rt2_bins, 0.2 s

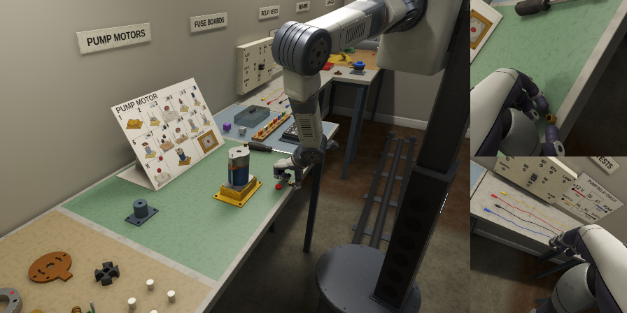R 306 -469 496, 0 0 -100, 100 0 0, 96, tips 15 -12 123, 21 106 124, 4 106 125, -13 107 122, -28 104 102. L 228 375 1, 0 0 -100, -96 29 0, 11, tips 18 -28 107, 17 -66 108, 7 -43 74, -10 -40 66, -22 -39 59. Camera -264 1165 608, 60 -64 -48, -73 -69 0

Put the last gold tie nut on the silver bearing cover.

0 128 128 128 128 128 128 0 128 128 128 128 128 128 128 128 128 128 128 128 128 128 128 128 128 126 128 128 128 225 128 128 128 128 128 128 128 128 128 128 128 128 128 128 128
